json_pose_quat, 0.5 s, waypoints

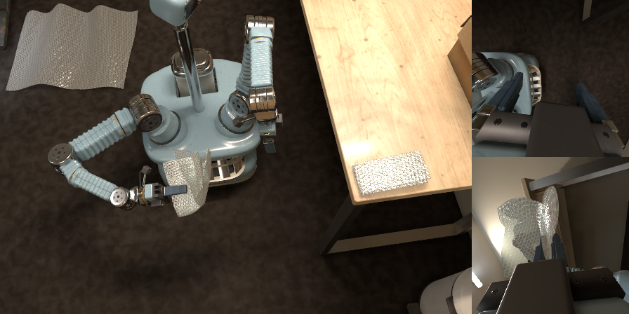R 449 -64 585, 9 96 25, -4 26 -97, 9. L 331 241 659, 3 14 -99, 98 -17 0, 93. Camera 950 89 1930, -40 2 -91, 14 99 -4
{"right": {"position": [0.449, -0.064, 0.585], "rotation": [0.791, -0.609, 0.049, -0.009], "gripper": 0.009}, "left": {"position": [0.331, 0.241, 0.659], "rotation": [0.045, -0.764, -0.641, -0.055], "gripper": 0.093}}

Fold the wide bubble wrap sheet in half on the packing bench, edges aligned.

{"right": {"position": [0.433, -0.086, 0.674], "rotation": [0.866, -0.500, 0.003, 0.001], "gripper": 0.005}, "left": {"position": [0.331, 0.241, 0.660], "rotation": [0.044, -0.764, -0.641, -0.055]}}
